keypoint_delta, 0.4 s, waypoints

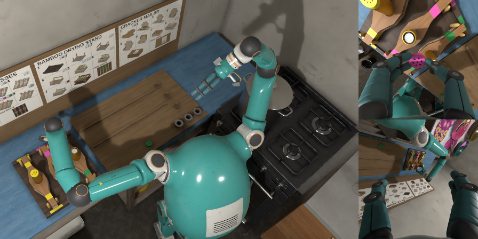R 209 964 777, -62 75 -25, -29 -51 -81, 126, tips 0 -75 146, 12 74 147, -12 74 147. L -339 1418 701, 1 100 -1, 9 1 100, 25, tips 0 21 145, 12 -21 146, -12 -21 146. Base. Camera 1600, 11 83 54, 99 -13 0

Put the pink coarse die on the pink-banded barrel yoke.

R500500500i500500500m500500500 L461502480498501485500501514t500488496i500509497m500510497 B500500500
